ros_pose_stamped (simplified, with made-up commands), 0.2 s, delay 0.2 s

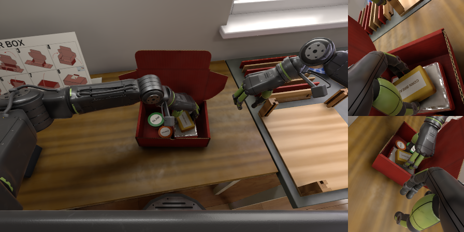R 435 -252 943, -1 0 -100, 4 100 0, 32, tips 15 23 124, 24 71 125, 7 71 125, -10 40 66, -21 39 60. L 432 -41 857, 1 0 -100, -34 94 -1, 51, tips 15 -13 125, 24 -79 125, 6 -79 125, -10 -43 56, -22 -41 51. Base. Head 0 57. Camera 93 -2 1407, 54 0 -84, 0 -100 0
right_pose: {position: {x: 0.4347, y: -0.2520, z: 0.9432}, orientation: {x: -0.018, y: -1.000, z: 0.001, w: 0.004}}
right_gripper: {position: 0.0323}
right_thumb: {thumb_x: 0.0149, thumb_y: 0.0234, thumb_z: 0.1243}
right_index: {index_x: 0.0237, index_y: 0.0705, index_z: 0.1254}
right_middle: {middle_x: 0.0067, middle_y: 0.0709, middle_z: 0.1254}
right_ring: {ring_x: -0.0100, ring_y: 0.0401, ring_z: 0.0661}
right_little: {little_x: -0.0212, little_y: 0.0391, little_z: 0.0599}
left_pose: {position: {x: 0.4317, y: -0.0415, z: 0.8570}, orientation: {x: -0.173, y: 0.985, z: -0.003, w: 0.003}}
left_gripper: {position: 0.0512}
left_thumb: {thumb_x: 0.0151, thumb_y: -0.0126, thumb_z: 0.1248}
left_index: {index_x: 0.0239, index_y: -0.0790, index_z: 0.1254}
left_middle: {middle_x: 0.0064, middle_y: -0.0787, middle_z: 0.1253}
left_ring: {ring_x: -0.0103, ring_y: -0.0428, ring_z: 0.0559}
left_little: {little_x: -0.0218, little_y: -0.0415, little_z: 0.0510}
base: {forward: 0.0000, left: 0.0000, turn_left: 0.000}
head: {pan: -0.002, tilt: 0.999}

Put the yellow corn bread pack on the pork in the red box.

right_pose: {position: {x: 0.4346, y: -0.2521, z: 0.9433}, orientation: {x: -0.018, y: -1.000, z: 0.002, w: 0.003}}
right_gripper: {position: 0.0521}
right_thumb: {thumb_x: 0.0150, thumb_y: 0.0135, thumb_z: 0.1241}
right_index: {index_x: 0.0236, index_y: 0.0804, index_z: 0.1252}
right_middle: {middle_x: 0.0067, middle_y: 0.0808, middle_z: 0.1253}
right_ring: {ring_x: -0.0101, ring_y: 0.0400, ring_z: 0.0659}
right_little: {little_x: -0.0209, little_y: 0.0391, little_z: 0.0599}
left_pose: {position: {x: 0.4317, y: -0.0413, z: 0.8571}, orientation: {x: -0.173, y: 0.985, z: -0.003, w: 0.003}}
left_gripper: {position: 0.0708}
left_thumb: {thumb_x: 0.0150, thumb_y: -0.0030, thumb_z: 0.1248}
left_index: {index_x: 0.0239, index_y: -0.0900, index_z: 0.1254}
left_middle: {middle_x: 0.0064, middle_y: -0.0901, middle_z: 0.1253}
left_ring: {ring_x: -0.0099, ring_y: -0.0408, ring_z: 0.0584}
left_little: {little_x: -0.0213, little_y: -0.0395, little_z: 0.0530}
base: {forward: 0.0000, left: 0.0001, turn_left: 0.000}
